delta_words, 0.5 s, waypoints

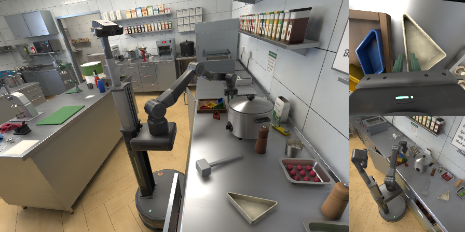R 437 678 1404, 0 100 0, 100 0 0, 20. Base. Camera 715, -5 48 88, 99 11 0

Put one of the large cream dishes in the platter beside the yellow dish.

R up 3 tipaway 0 close 20
